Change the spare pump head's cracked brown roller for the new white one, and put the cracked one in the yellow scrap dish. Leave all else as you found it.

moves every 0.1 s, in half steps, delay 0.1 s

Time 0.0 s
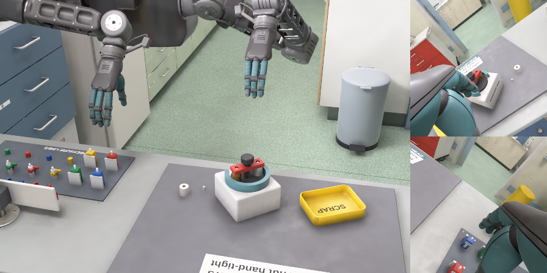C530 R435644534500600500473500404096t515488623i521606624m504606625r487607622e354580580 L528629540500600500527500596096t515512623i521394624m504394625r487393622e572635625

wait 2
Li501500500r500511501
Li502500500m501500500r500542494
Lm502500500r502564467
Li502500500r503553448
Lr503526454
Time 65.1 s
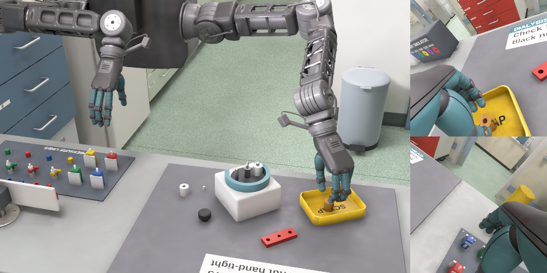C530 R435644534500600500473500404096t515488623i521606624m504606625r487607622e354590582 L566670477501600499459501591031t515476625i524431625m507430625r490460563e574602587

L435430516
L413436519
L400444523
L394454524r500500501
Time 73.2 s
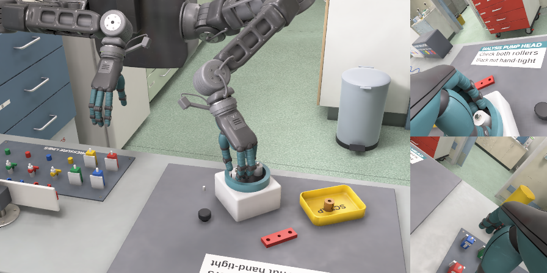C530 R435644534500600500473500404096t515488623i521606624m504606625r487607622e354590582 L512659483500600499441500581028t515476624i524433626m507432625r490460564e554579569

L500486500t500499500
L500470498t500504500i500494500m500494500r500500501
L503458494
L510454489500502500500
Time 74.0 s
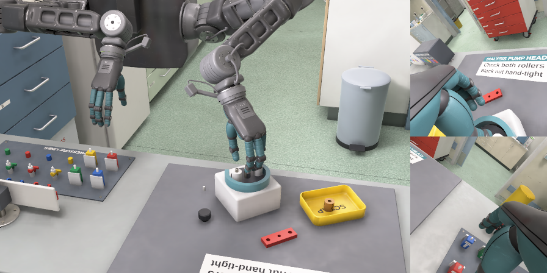C530 R435644534500600500473500404096t515488623i521606624m504606625r487607622e354590582 L518649474500600500446500584038t515480624i524427625m507426625r490460566e554578570

L560538415500518500500
L557550419498516500500
L547560432498514500500
L537564446498510500500
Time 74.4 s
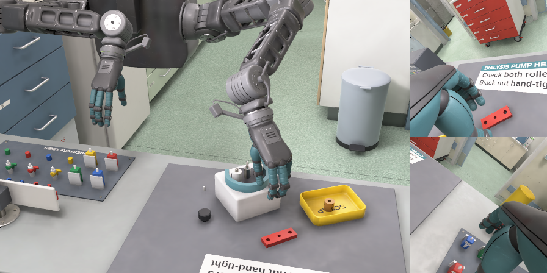C530 R435644534500600500473500404096t515488623i521606624m504606625r487607622e354590582 L530658458500600500456500590038t515480624i524427625m507426625r490460566e551585563

L525562463498508500500
L515556478
L506540489
L503528494
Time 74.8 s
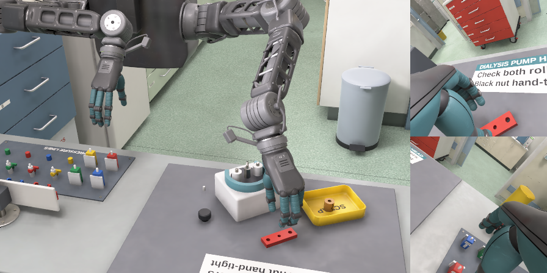C530 R435644534500600500473500404096t515488623i521606624m504606625r487607622e354590582 L533669452500600500459500591038t515480624i524427625m507426625r490460566e548591558

L500514498
hold
hold
hold
L502514500500502500500
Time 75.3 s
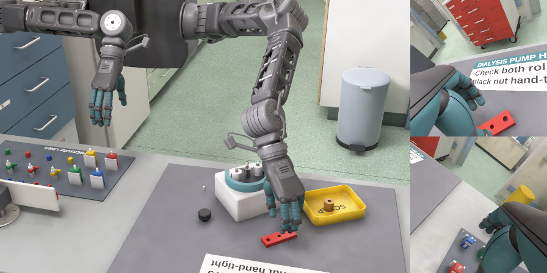C530 R435644534500600500473500404096t515488623i521606624m504606625r487607622e354590582 L533670452500600499459501591038t515480624i524427625m507426625r490460566e547591558

L504528503
L504540503e487504490
L502542502e483502488
L500534500e487504490
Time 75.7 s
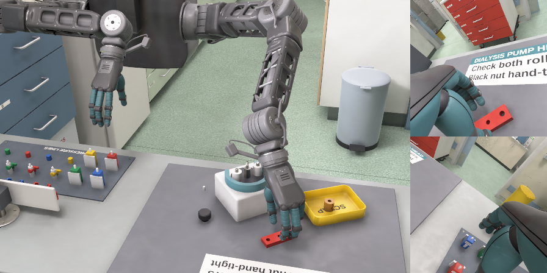C530 R435644534500600500473500404096t515488623i521606624m504606625r487607622e354591582 L534677452500600499460501592038t515480624i524427625m507426625r490460566e546592556

L500522500t500495500i500505500m500505500e495508493
L500512500
L500506500t500495500i500505500m500505500
L500502500t500496500i500505500m500506500
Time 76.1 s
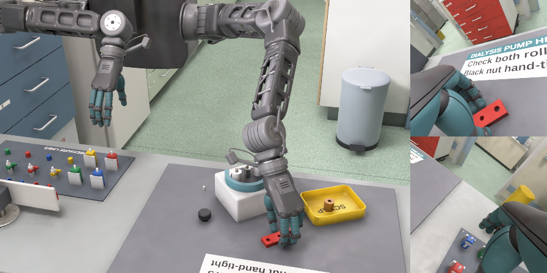C530 R435644534500600500473500404096t515488623i521606624m504606625r487607622e354591582 L534681452500600499460501592030t515476624i524431625m507431625r490460566e545593556

Lt500496500i500505500m500505500
Lt500496500i500505500m500506500
Lt501500500i500501500m500501500
L500498500t501493498i500503499m500503498r500500499
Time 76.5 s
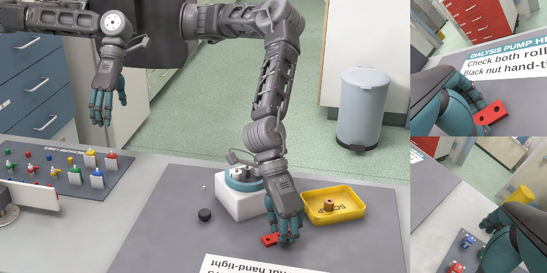C530 R435644534500600500473500404096t515488623i521606624m504606625r487607622e354590582 L534681452500600499460501592024t515474625i524435626m507435626r490460566e545593555

L500488500t501486496i499506498m499506497r500500497
L500472500t501481494i499508497m499508496
L500456500t501483495m499508497r500500497
L497444504i499509497r500500497
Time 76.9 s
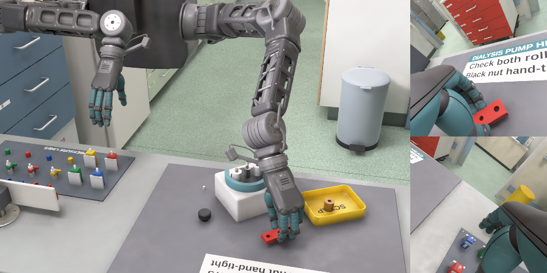C530 R435644534500600500473500404096t515488623i521606624m504606625r487607622e354590582 L534676452500600499460501592021t515472624i524436625m506436625r490460563e546591557

L492428517
L486418532r500500497
L477418551
L471426567r500499497
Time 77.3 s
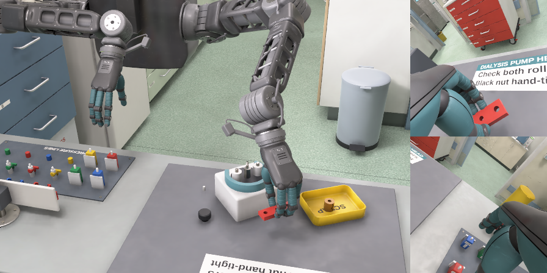C530 R435644534500600500473500404096t515488623i521606624m504606625r487607622e354590582 L532662457500600499460501592021t515472624i524436625m506436625r490460560e549586561

L463436580
L462446586
L463460582r500499498
L468472574
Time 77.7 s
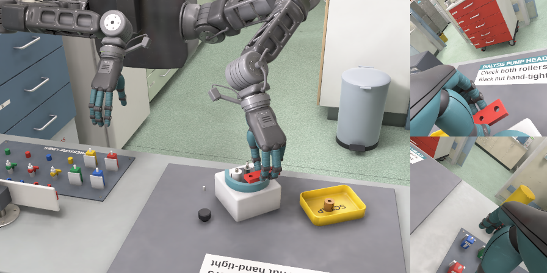C530 R435644534500600500473500404096t515488623i521606624m504606625r487607622e354591582 L525650473500600498460502592021t515472624i524436625m506436625r490459558e558580573

L472488563
L477498551r500498499
L486510532
L492514517
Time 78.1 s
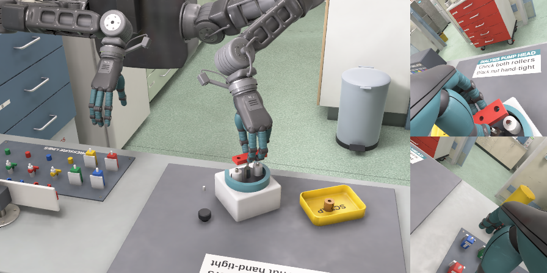C530 R435644534500600500473500404096t515488623i521606624m504606625r487607622e354591582 L520647485500600499460501592021t515472624i524436625m506436625r490457556e563580580

hold
L500504502502500500500
hold
L500500500
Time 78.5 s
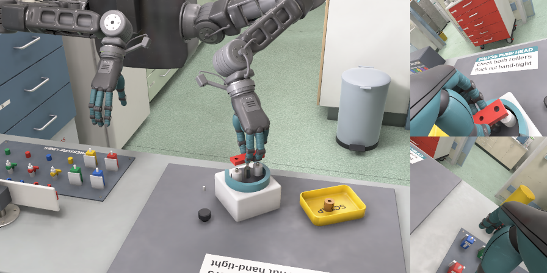C530 R435644534500600500473500404096t515488623i521606624m504606625r487607622e354590582 L519649486500600500460500592021t515472624i524436625m506436625r490456556e564581581

hold
L500502498502498500500
L500502498506498503500
L500504498506498503500
L500506498
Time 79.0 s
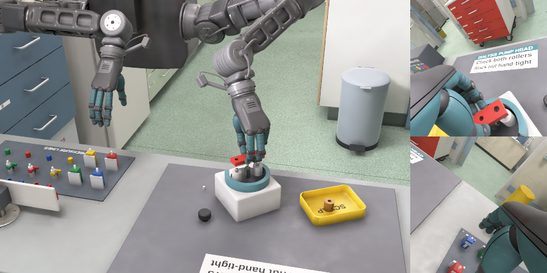C530 R435644534500600500473500404096t515488623i521606624m504606625r487607622e354590582 L519649486499600502459498591021t515472624i524436625m506436625r490456556e563580580

L500510498
L500510500
L500512500
L500514500
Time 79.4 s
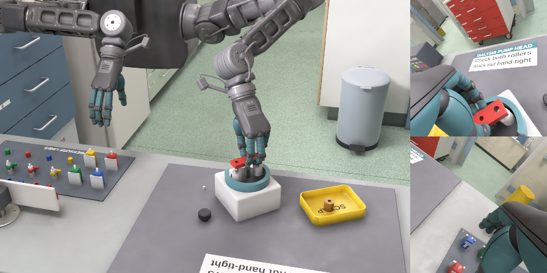C530 R435644534500600500473500404096t515488623i521606624m504606625r487607622e354590582 L519652486498600503459497591021t515472624i524436625m506436625r490456556e563581579

L500514500
L500512500
L500512500
L500512500
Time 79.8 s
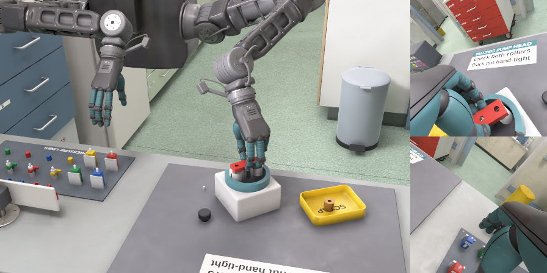C530 R435644534500600500473500404096t515488623i521606624m504606625r487607622e354590582 L519654486498600502459497591021t515472624i524436625m506436625r490456556e563581579

hold
hold
hold
Lt500491498i499504499m500504499
Lt500501500i500501500m500501500
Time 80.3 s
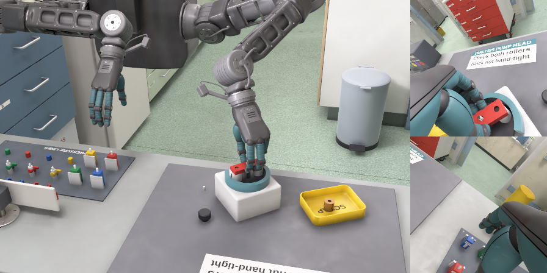C530 R435644534500600500473500404096t515488623i521606624m504606625r487607622e354590582 L519655486499600502459497591021t515472624i524436625m506436625r490456556e563581578

Lt500502500i500498500m500498500
Lt500504500i500496500m500496500
Lt500505500i500493500m500492500r500501502
Li500494500r500501505
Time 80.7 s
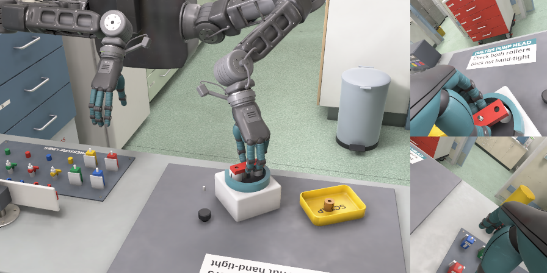C530 R435644534500600500473500404096t515488623i521606624m504606625r487607622e354590582 L519655486498600502459497591027t515475624i524433625m506433625r490456556e563581578

Lm500496500r500501505
Lr500501505
L500498500r500501505
Lr500501504
